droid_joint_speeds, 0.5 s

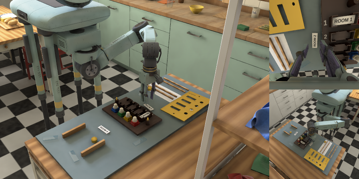R joints -80 112 71 119 62 95 -37, 595 96 69, 0 1 -100, -11 -99 -1, 36. Torso joints 569. Base. Camera 1330 -679 770, -62 58 -53, 67 74 1

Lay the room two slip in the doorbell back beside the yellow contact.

[0.00, -0.02, 0.03, 0.03, 0.03, -0.03, -0.01, 0.79, 0.000, 0.000, 0.000, 0.000]
